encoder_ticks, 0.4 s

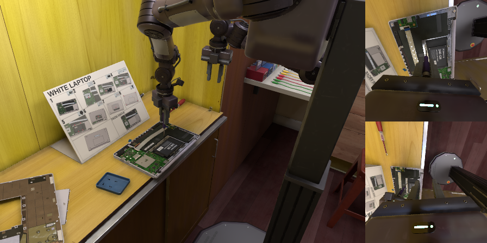R joints -21 5 -12 132 -1 -110 94, 322 -172 1047, 1 -1 -100, -99 -16 0, 32. L joints 72 -6 -126 57 -52 2 -128, 458 -22 876, 0 0 -100, -96 29 0, 15. Torso joints 937. Base. Camera -99 800 1501, 42 -73 -54, -85 -52 5
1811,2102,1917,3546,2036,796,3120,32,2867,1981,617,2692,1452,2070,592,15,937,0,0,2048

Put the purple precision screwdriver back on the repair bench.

1811,2102,1916,3548,2036,795,3121,32,2885,1980,595,2711,1466,2084,443,0,936,0,0,2048
